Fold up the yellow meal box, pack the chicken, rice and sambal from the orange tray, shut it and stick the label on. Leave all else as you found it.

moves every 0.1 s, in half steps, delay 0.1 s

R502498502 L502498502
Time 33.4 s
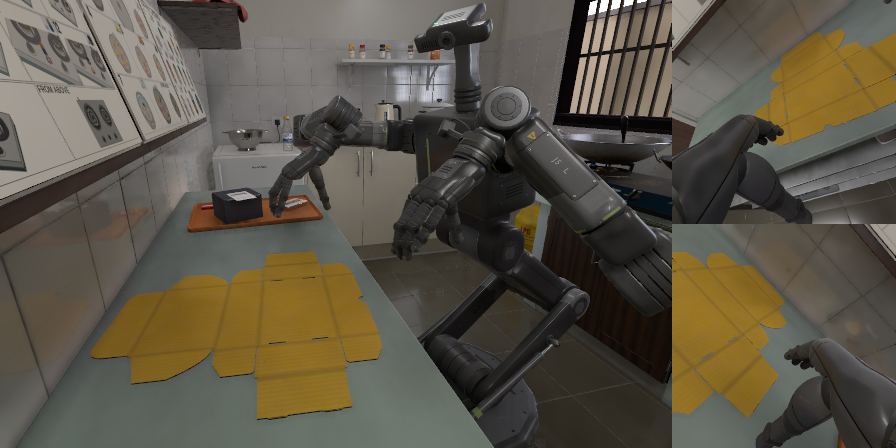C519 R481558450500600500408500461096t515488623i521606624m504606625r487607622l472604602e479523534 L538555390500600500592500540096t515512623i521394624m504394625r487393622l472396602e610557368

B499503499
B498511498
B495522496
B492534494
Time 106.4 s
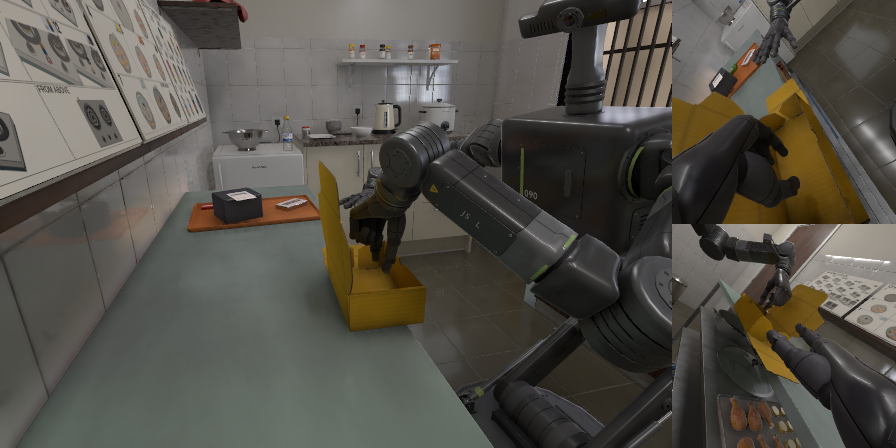C519 R519583481476579443478439424049t569588587i534646593m506657597r477647595l451624581e595549571 L519567398494600497529499404017t515475624i515430625m506457574r490460566l478461559e581554334

R503500507500506500500 L502560500
L500548498
L500534498
L502524498
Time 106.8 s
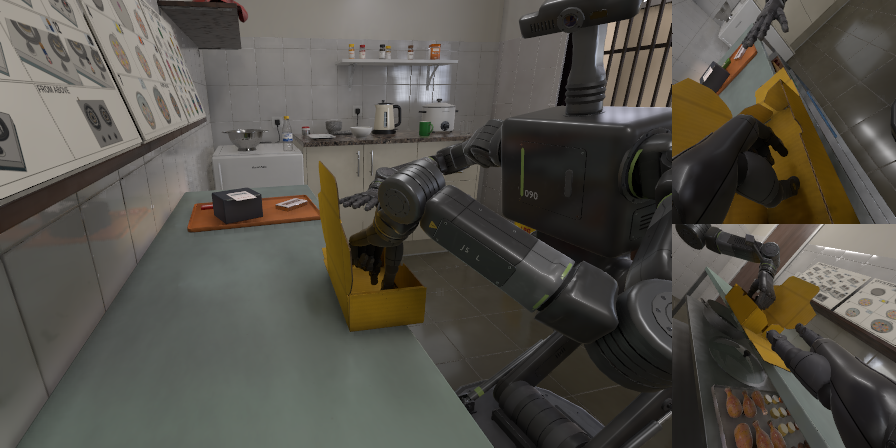C519 R519583484471579446473439426049t569588587i534646593m506657597r477647595l451624581e601550571 L519579399494600498529500404017t515475624i515430625m506457574r490460566l478461559e584560334

L502518498
L502508498
Li500499500
Lt500496500i500503500m500500499
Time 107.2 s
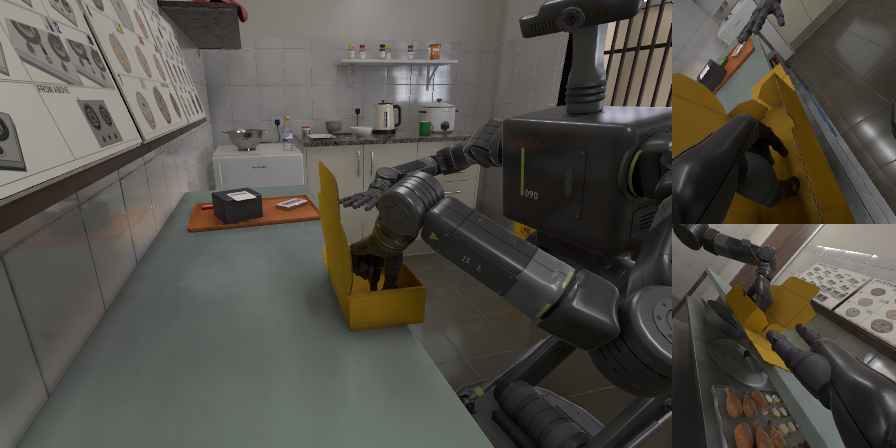C519 R519583484471579445473439426049t569588587i534646593m506657597r477647595l451624581e601550571 L519582399493600498529500404017t515475624i515430625m506457574r490460566l478461559e585562334

Lt501492499i501507499m500500497r500500497l501500498
Rt500499500 Lt501489498i501510498
Rt506487508i496494508m499488513r500499500l500499501 Li501510498m500500497l501500497
Rt500456527i488481520m498445529r503467523l502488512 L500508500i501506499m500500497r500500497
Rt475425537i485468526m499402510r509418518l514450523 Lm500500497l501500498
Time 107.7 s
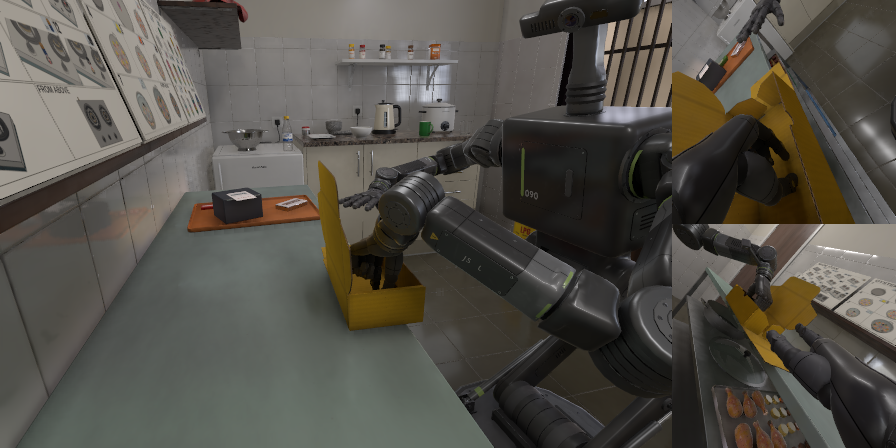C519 R519583484471579445473439426050t570586588i533645595m506655600r477646596l451624582e601550571 L519582398493600497529499404006t515469623i516439623m506457571r490460563l479461557e585562334

Rt450418529i488468522m501403468r512399480l525421499 Lm500500497r500500497l500500498
Rt448440512i492477512m502440453r510427448l525429470 Lm500500497r500500497l500500498
Rt469467500i496488505l521465456 Lm500500497l500500498
Rt489486497l508494474 Lm500500497r500499497l500499498
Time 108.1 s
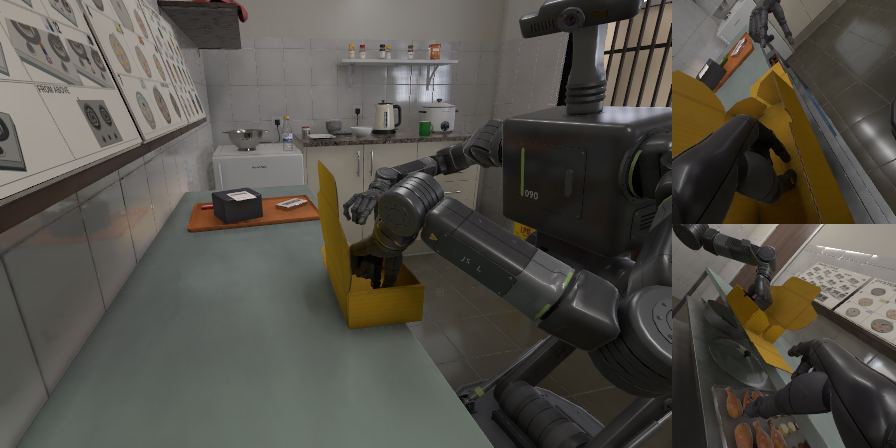C519 R519583484471579445473439426062t532502626i518610622m505547589r489543588l471544588e601550571 L519583399493600497529499404002t515466623i517441623m506457567r491460560l479461555e585562334

Rt493494498m500499494l500500491 Ll500499498
Rm500500495l500501497 Lt500499500i499499500m500499498l500499498
Lt500501500i499498500r499499499
Lt500503501i499496501m500498499l500499499
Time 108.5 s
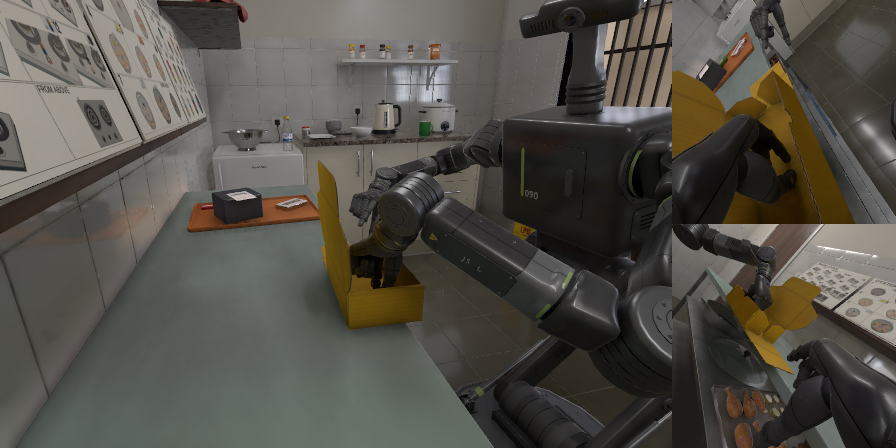C519 R519583484471579445473439426072t517488623i515605624m506544576r490540567l478539561e601550571 L519583399493600497529499404002t515466623i517441623m506457564r491459557l479460552e585562334

Lt500504501i499495501m500499501r499499501l500499501
Lt500505501i499494501m500500503r500500502l500500502
L502506498t500506501i499494501m500501504r500500503l501501503
Lm500501504r500501503l501501503
